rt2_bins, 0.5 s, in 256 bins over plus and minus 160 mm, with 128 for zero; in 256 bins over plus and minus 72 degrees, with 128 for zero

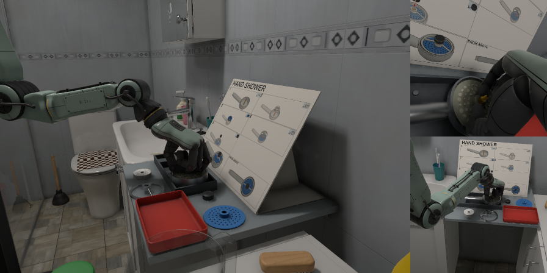R 664 14 34, 5 0 -100, 99 -11 5, 6, tips 22 37 128, 24 72 130, 8 53 78, -13 50 70. Base. Camera 826 -662 342, -16 95 -28, 99 16 -2

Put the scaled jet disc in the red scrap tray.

0 128 123 159 128 128 128 255 128 126 128 128 128 128 128 128 128 128 130 127 128 128 128
